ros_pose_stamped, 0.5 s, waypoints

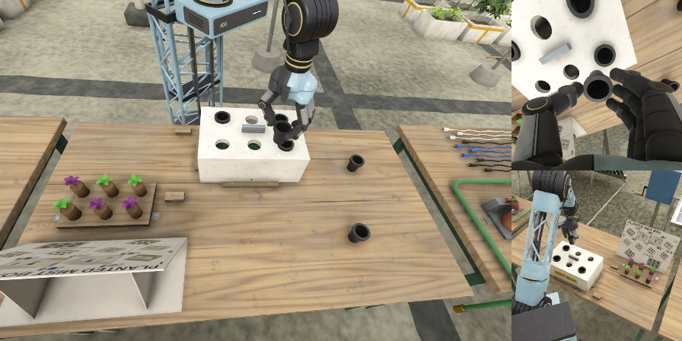R 641 -295 256, 3 0 -100, 97 26 3, 50, tips 0 -35 175, 30 30 177, 0 38 178, -30 30 177. Camera 859 -771 716, -30 51 -81, 77 63 12
pose: {position: {x: 0.6413, y: -0.2949, z: 0.2563}, orientation: {x: 0.608, y: 0.794, z: 0.011, w: 0.011}}
gripper: {position: 0.0495}
thumb: {thumb_x: 0.0000, thumb_y: -0.0350, thumb_z: 0.1754}
index: {index_x: 0.0303, index_y: 0.0296, index_z: 0.1772}
middle: {middle_x: 0.0000, middle_y: 0.0378, middle_z: 0.1784}
ring: {ring_x: -0.0303, ring_y: 0.0298, ring_z: 0.1771}

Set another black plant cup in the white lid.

pose: {position: {x: 0.5763, y: -0.3240, z: 0.2364}, orientation: {x: 0.542, y: 0.840, z: 0.011, w: 0.005}}
gripper: {position: 0.0346}
thumb: {thumb_x: 0.0000, thumb_y: -0.0293, thumb_z: 0.1743}
index: {index_x: 0.0303, index_y: 0.0295, index_z: 0.1772}
middle: {middle_x: 0.0000, middle_y: 0.0280, middle_z: 0.1766}
ring: {ring_x: -0.0303, ring_y: 0.0303, ring_z: 0.1772}
